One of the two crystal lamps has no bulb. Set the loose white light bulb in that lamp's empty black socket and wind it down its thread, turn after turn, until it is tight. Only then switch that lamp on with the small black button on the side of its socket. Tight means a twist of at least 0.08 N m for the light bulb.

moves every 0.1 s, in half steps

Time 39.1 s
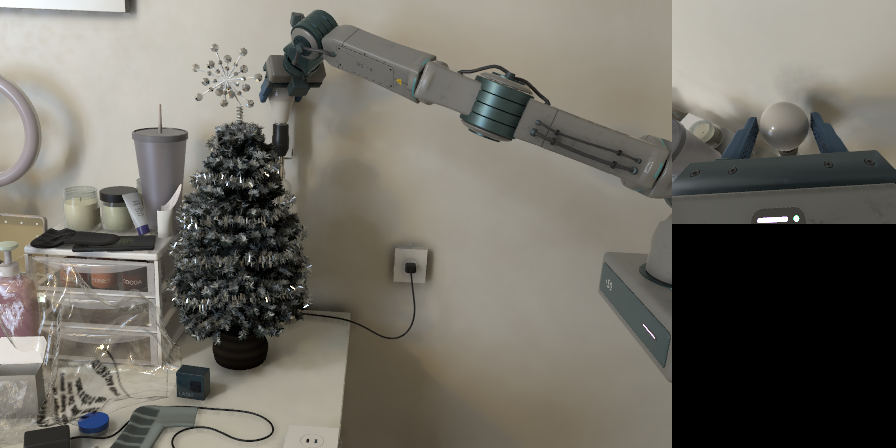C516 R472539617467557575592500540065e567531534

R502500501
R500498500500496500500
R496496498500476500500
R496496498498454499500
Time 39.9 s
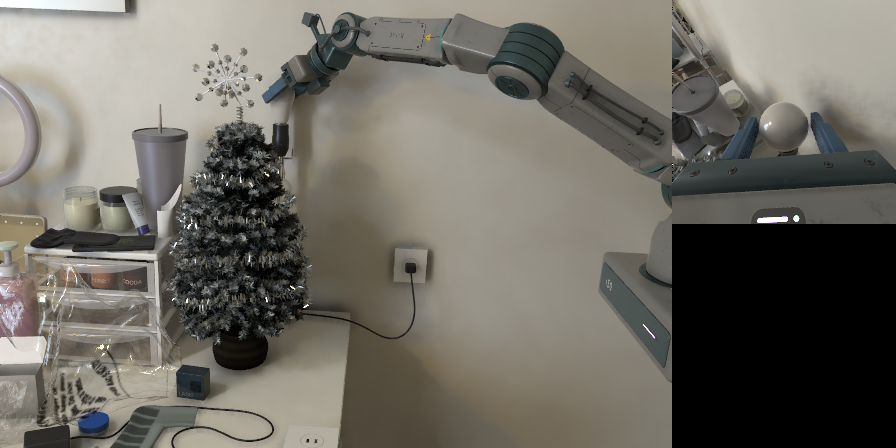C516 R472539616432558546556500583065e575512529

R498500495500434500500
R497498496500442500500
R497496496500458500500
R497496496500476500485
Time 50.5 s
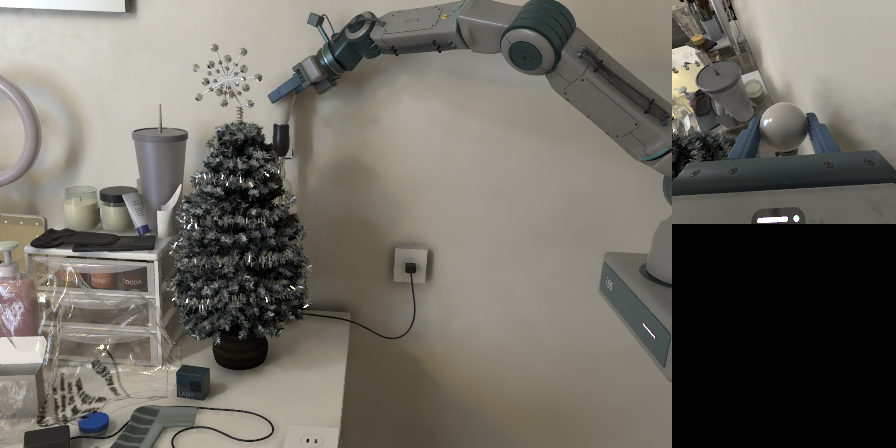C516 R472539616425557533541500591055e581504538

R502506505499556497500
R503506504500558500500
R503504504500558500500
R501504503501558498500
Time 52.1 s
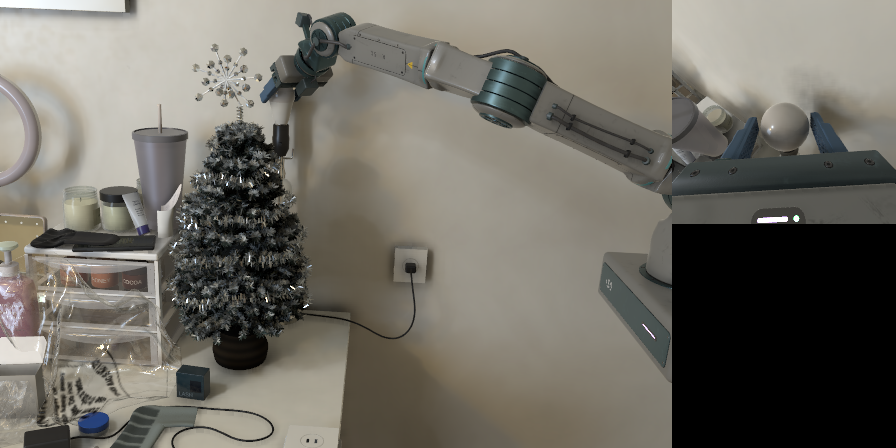C516 R472539617452557566581500558065e570522526

R497502496500432500500
R496502495500432500500
R497498494500434500500
R498496495500440500500
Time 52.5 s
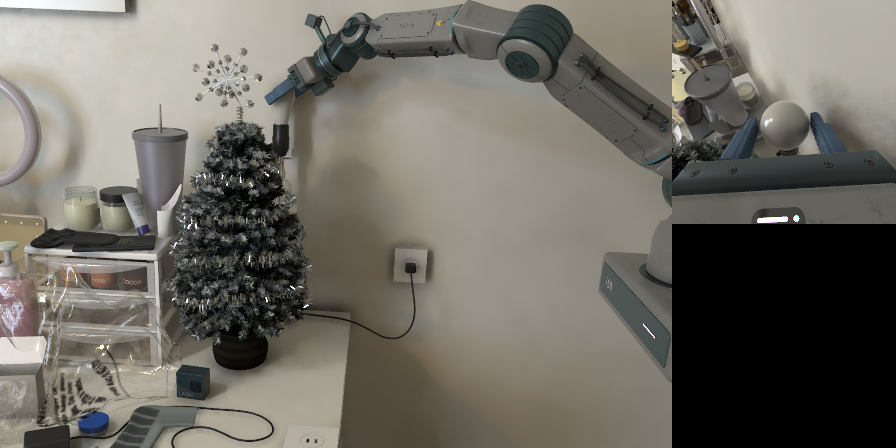C516 R471540616426557534542500591065e580504537

R499496497500458500500
R499498497500478500485
R499498497500490500500
hold
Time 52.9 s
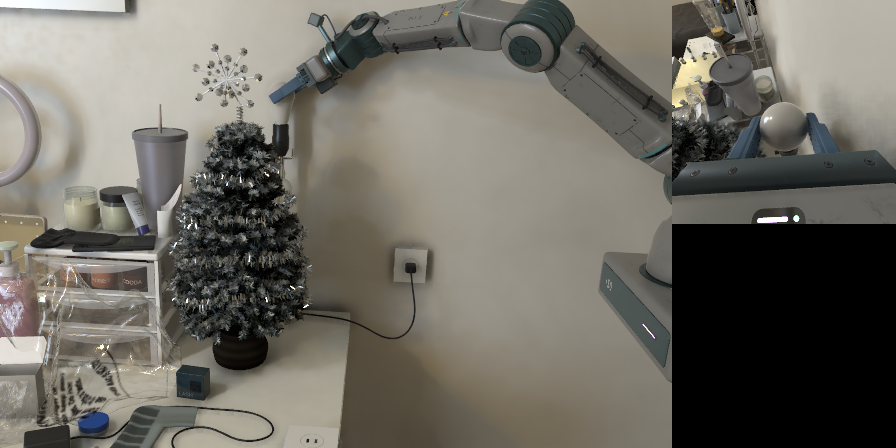C516 R471539615420557519523500597055e583502545

hold
R500500500500504500500
R500504500500518500500
R501506503500532500500
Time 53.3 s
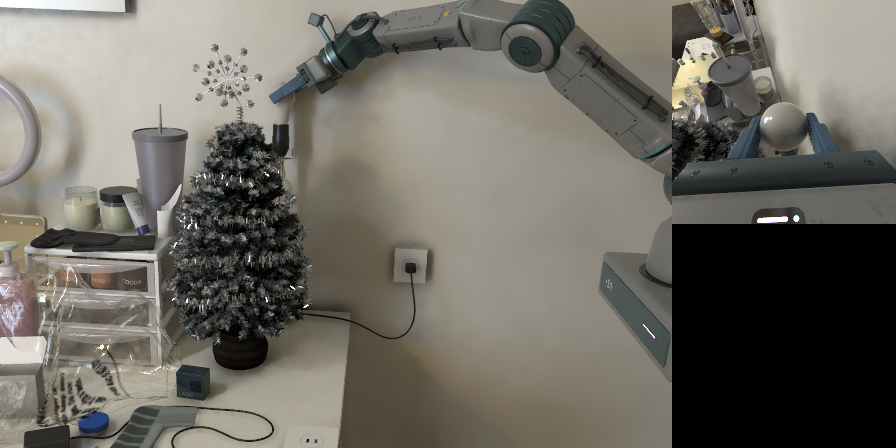C516 R471539616420557520524500597055e583502544

R501506503501546498500
R501506503499554497500
R503506504501558498500
R503506504501558498500
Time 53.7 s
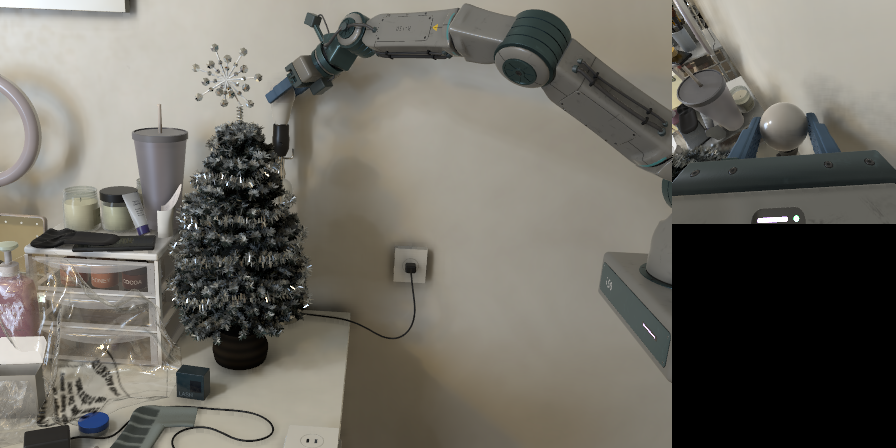C516 R472539616433557547558501582055e577509530

R503504504501556498500
R503504504501556498500
R503504504501554498500
R504504502501550498500
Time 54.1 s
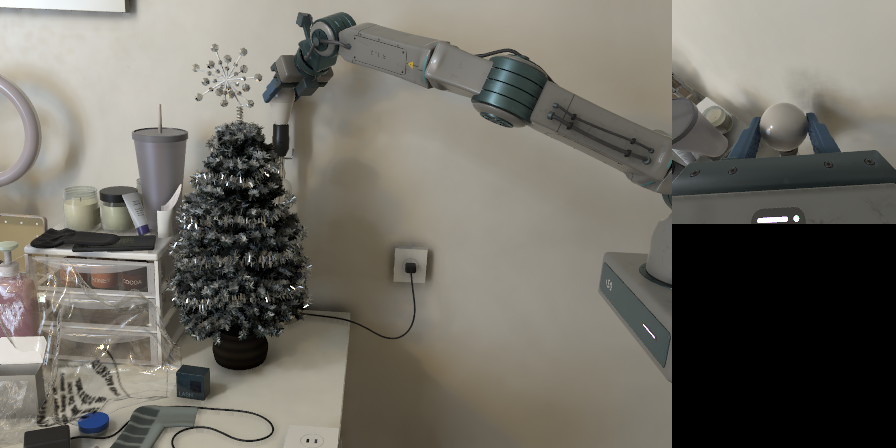C516 R472539617456558569584501554055e569525527

R504504502501534498500
R502504501501516498510
hold
hold
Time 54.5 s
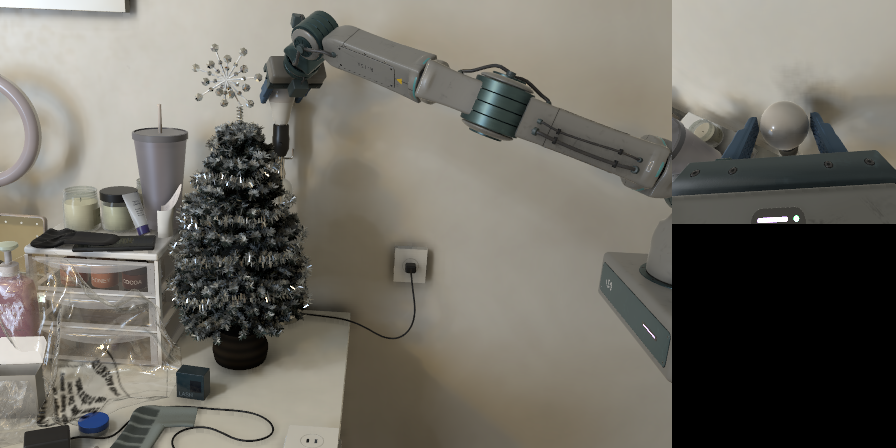C516 R473540617467558575592500540065e567531534

R502500501
hold
hold
hold
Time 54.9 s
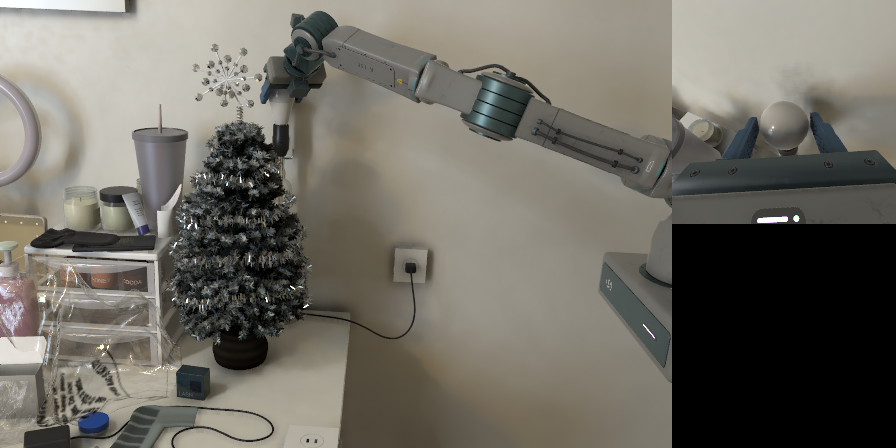C516 R473540617467558575592500540065e567531533

hold
R497498501500478500500
R496496500500454500500
R499496497499438502500
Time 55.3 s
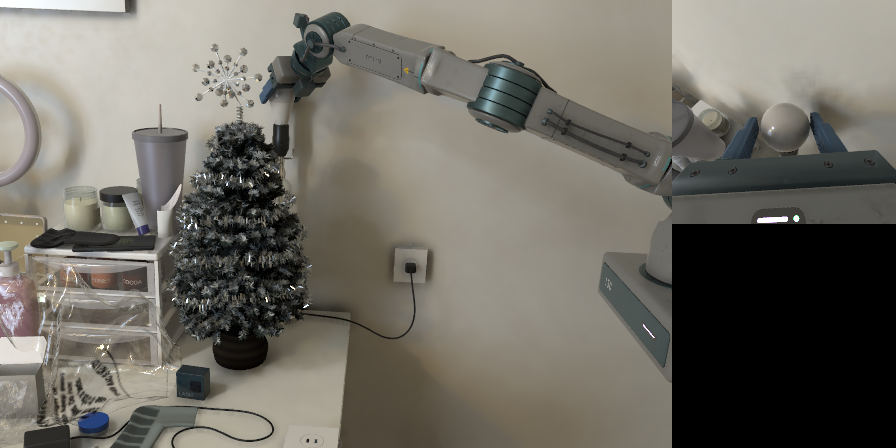C516 R472539617453558567581500558065e568526528

R499500497499434502500
R496504498500432500500
R496502495500432500500
R498498492500434500500
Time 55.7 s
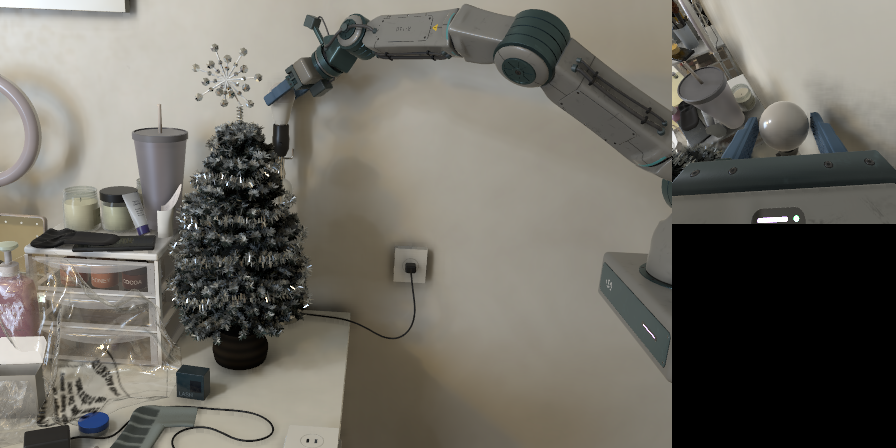C516 R472540616427558538547501588065e578507533

R498496495500440500500
R499496497500458500500
R499496497500476500486
hold
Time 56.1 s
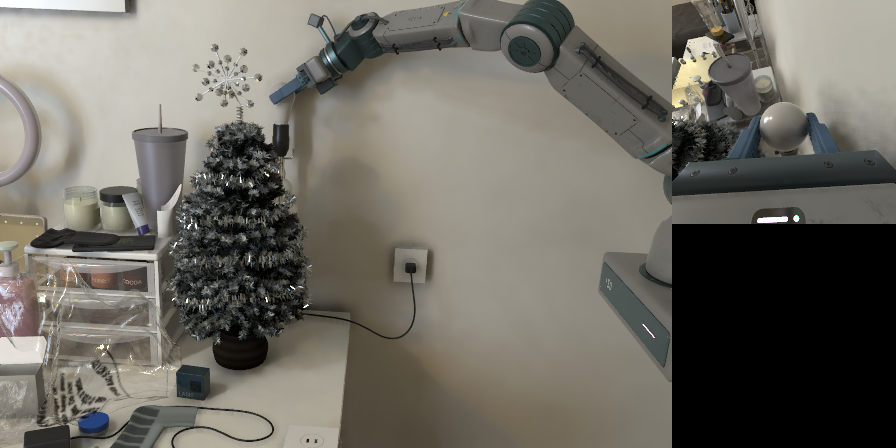C516 R471539616420557518522500597055e583502545

hold
hold
R502500501500502500500
R501502503500516500500
R501506503500534500500
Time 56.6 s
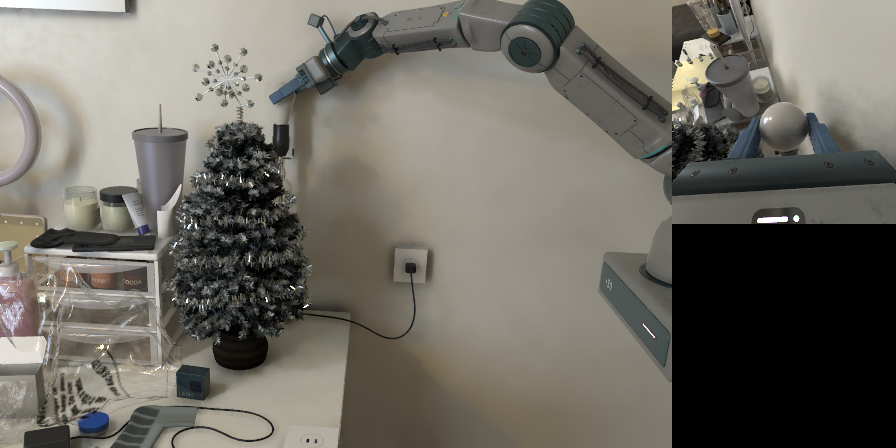C516 R471539616422557523529500596055e583502544

R501506503501548498500
R503506504501554498500
R502506505501556498500
R503504504501556498500
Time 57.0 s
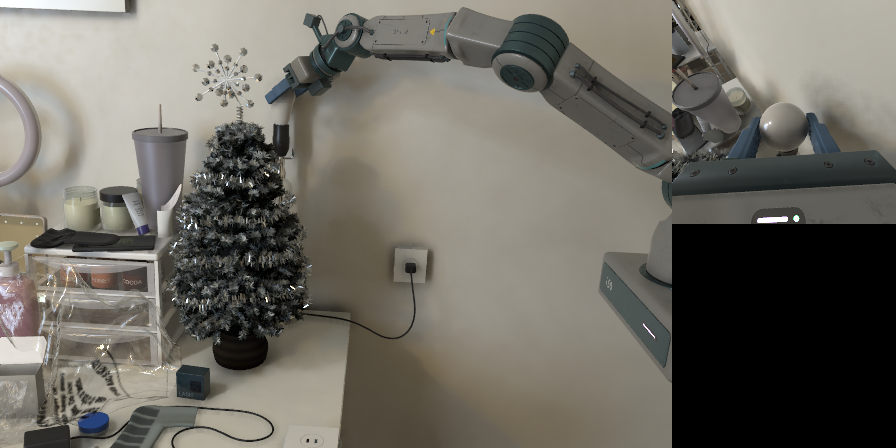C516 R472539617433557547558501582055e577509531

R503504504501558498500
R503504504501558498500
R504502502503554499500
R504502502503548499500
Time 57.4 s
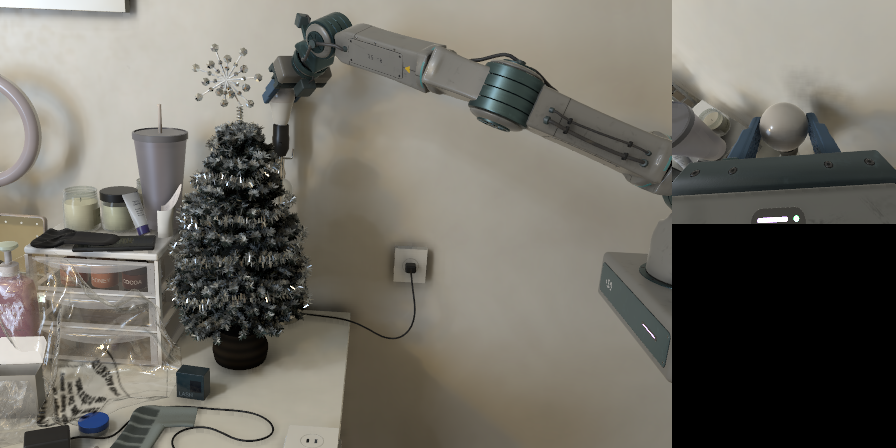C516 R472539617459558571587501550055e569526528

R504504502503532499500
R504504502501516498510
hold
hold
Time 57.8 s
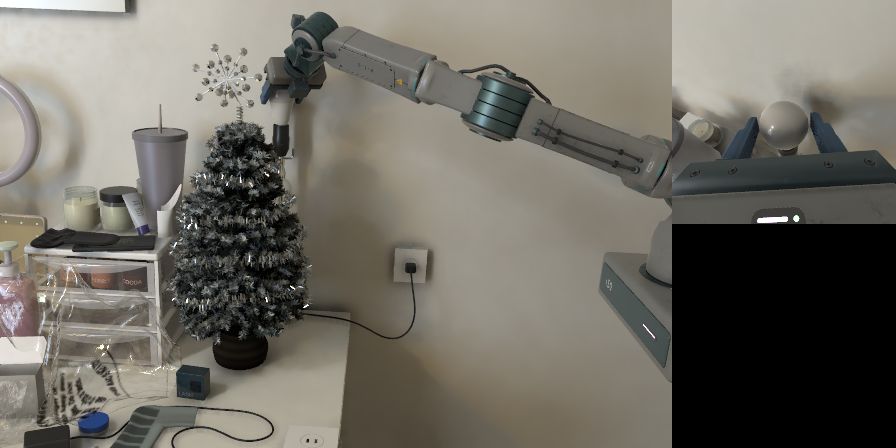C516 R473540617467557575592500540065e567531533

R499500502500500500500
R499498502500496500500
R497496501500478500500
R496496498500456500500
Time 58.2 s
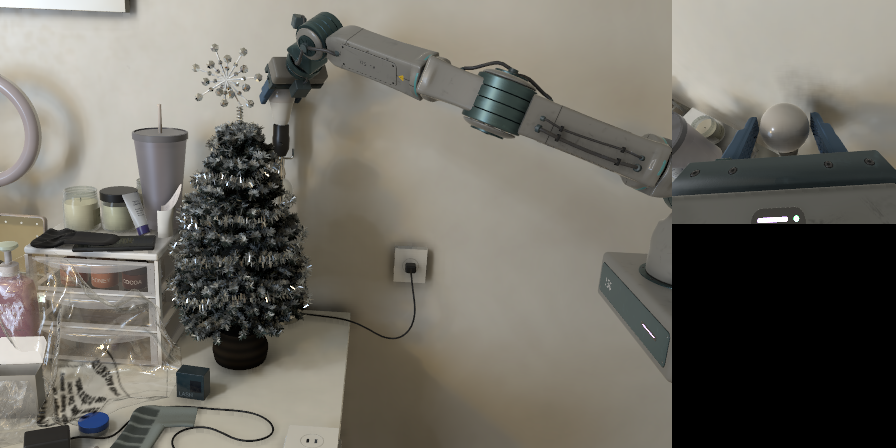C516 R472540618460558571587500549065e567529531

R498496495500440500500
R498500495500434500500
R497502496500432500500
R497502496500432500500
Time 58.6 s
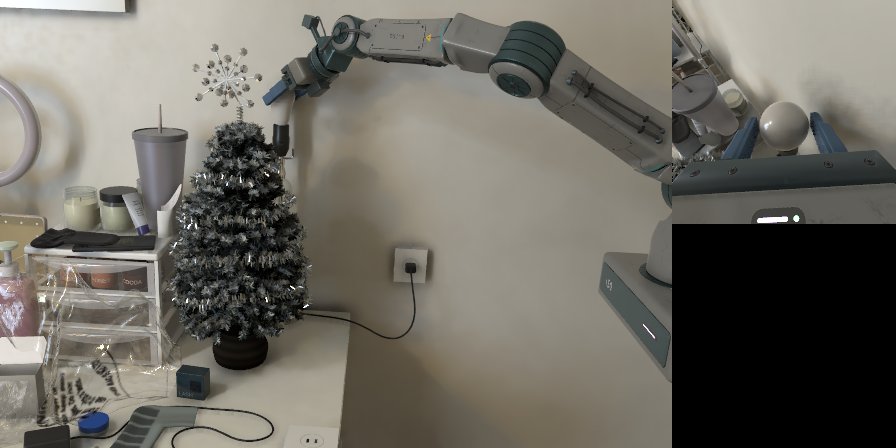C516 R472540617433558546557500582065e575512529

R498498495500434500500
R498496495500440500500
R497496496500458500500
R499498497500476500486
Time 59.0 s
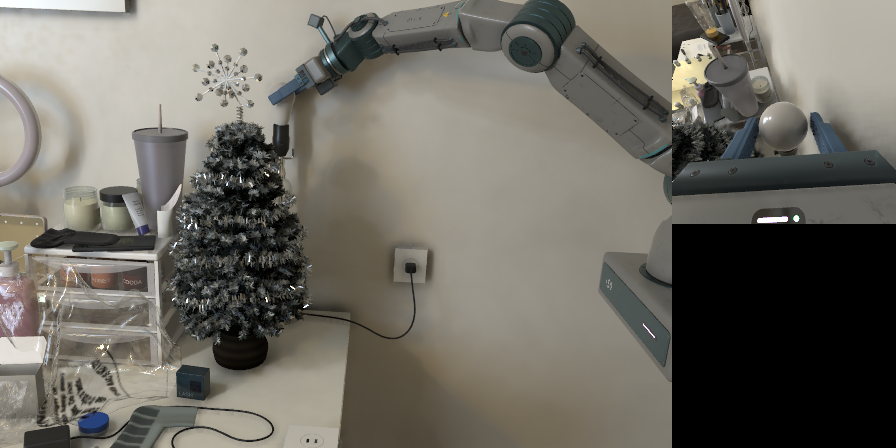C516 R471539616421557521525500597064e583502544

hold
hold
R500500500
R500500500498502499500
R501504503498516499500
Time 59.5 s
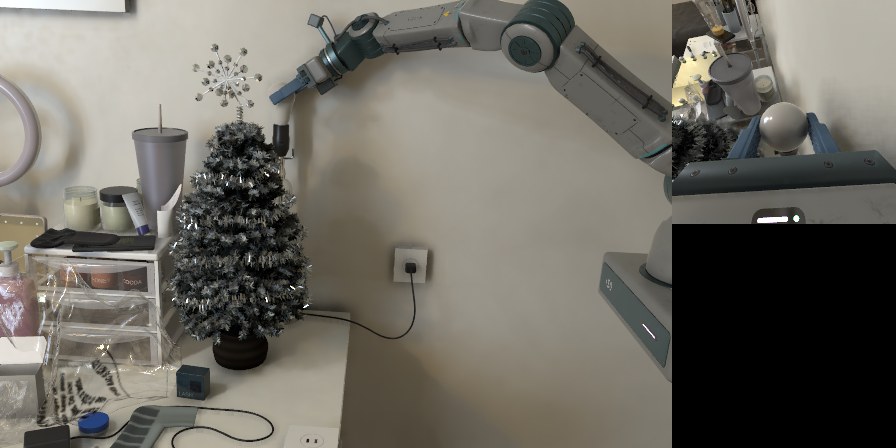C516 R471539616420557519523500597055e583502546

R501506503500532500500
R502506501500546500500
R503506504500554500500
R502506505500558500500
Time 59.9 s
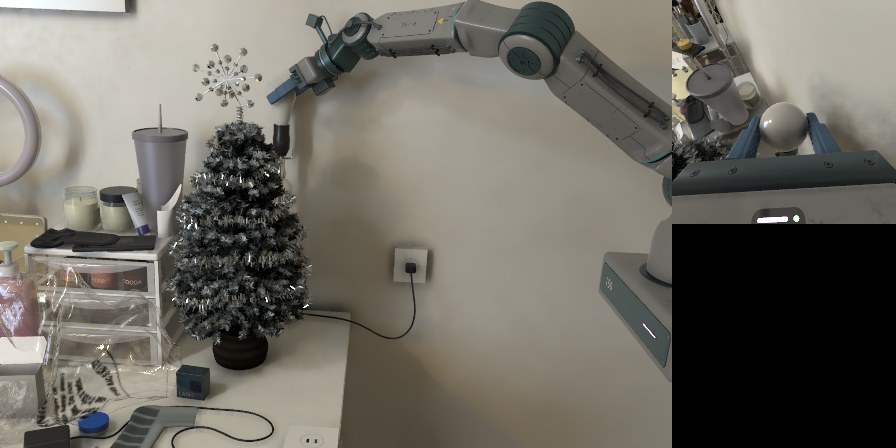C516 R472539616427557537545500590055e579506534

R501506503501558498500
R501504503501558498500
R503504504500558500500
R504504502500554500500
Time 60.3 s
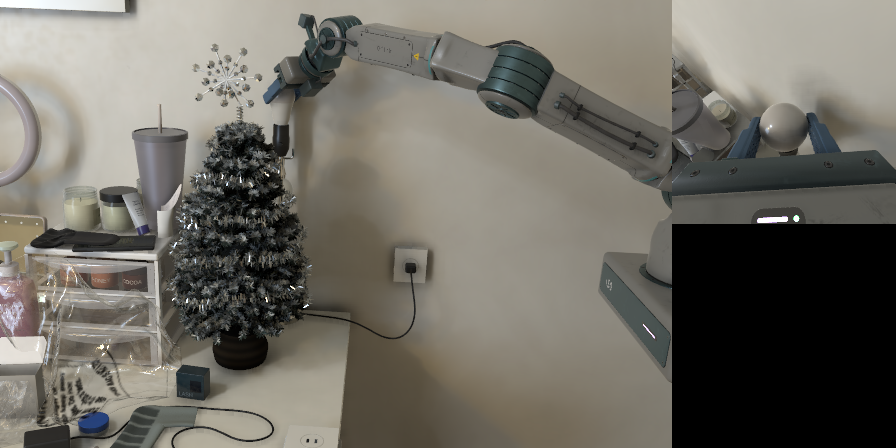C516 R472540617450557565579500561055e570522526

R504504502500548500500
R504504502500534500500
R502504501500516500510
hold
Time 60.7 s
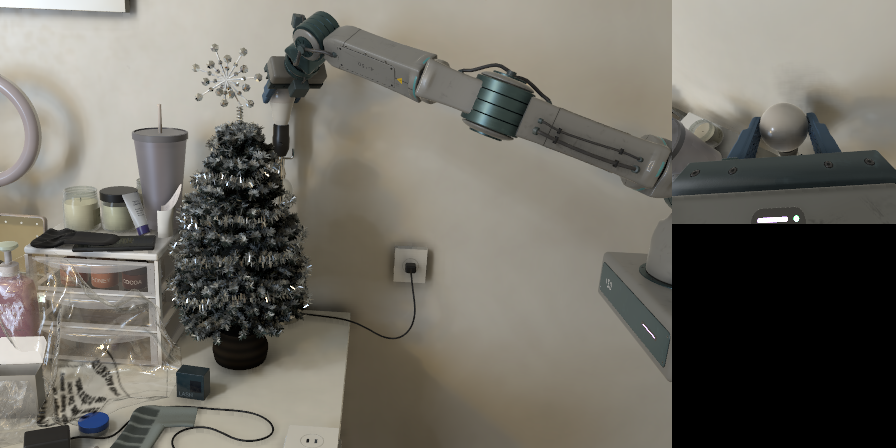C516 R473540617467557575591500541065e567530533

R500502500500502500500
hold
hold
hold
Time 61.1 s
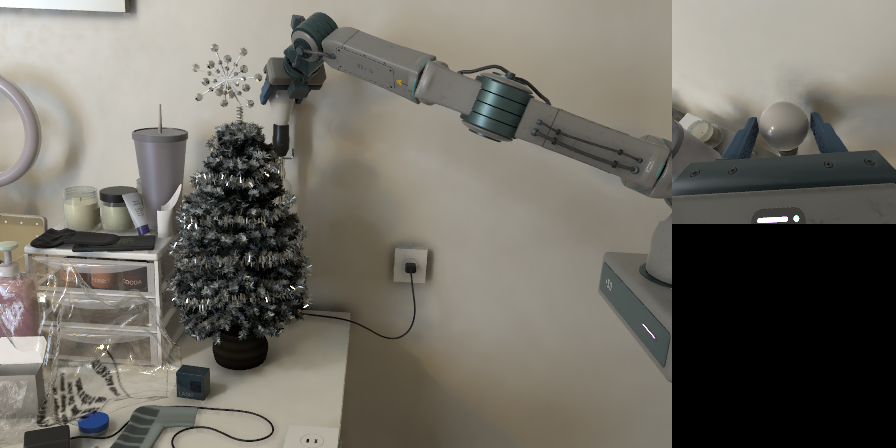C516 R473540617467557575592500540065e567531533

hold
R498496499500476500500
R496494498500452500500
R498494495500438500500
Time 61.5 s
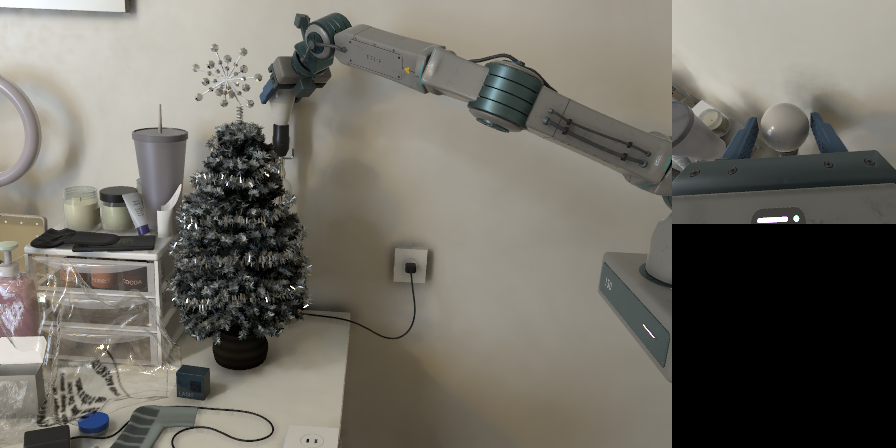C516 R472539617452557566581500558065e568526528

R498498495500432500500e550396504
R496504498500430500500
R498500495500430500500
R498498492500434500500
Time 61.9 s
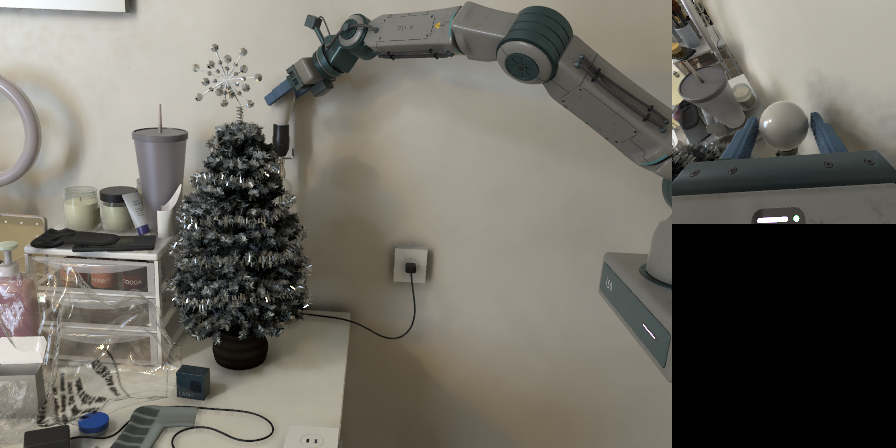C516 R472540616427557537545500589065e579506534

R497496494500440500500
R497498496500458500500
R499496497500476500485
hold
